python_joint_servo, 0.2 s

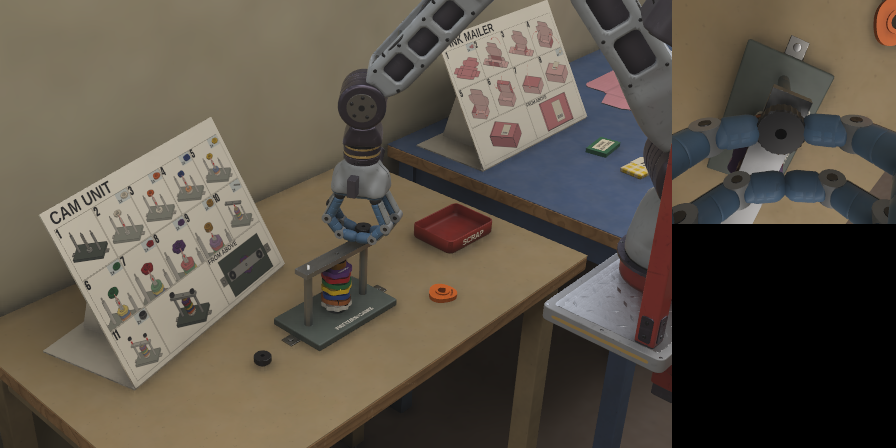R joints -40 29 111 0 40 -165, 680 327 912, 0 0 -100, -91 -42 0, 22, tips 19 -20 130, 18 18 130, -18 7 126, -18 -7 126. Torso joints 394. Base. Camera -291 1374 1746, 61 -62 -49, -71 -70 1
arm.servo_j([-0.694, 0.501, 1.944, 0.005, 0.696, -2.881])
arm.gripper.move(0.022)
arm.move_thumb(0.019, -0.020, 0.130)
arm.move_index(0.018, 0.018, 0.130)
arm.move_middle(-0.018, 0.007, 0.126)
arm.move_ring(-0.018, -0.007, 0.126)
torso.move(0.394)
base.move(0.000, 0.000, 0.000)

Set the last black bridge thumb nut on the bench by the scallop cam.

arm.servo_j([-0.694, 0.499, 1.943, 0.005, 0.700, -2.877])
arm.gripper.move(0.007)
arm.move_thumb(0.019, -0.012, 0.126)
arm.move_index(0.018, 0.002, 0.122)
arm.move_middle(-0.018, 0.003, 0.123)
arm.move_ring(-0.018, -0.003, 0.123)
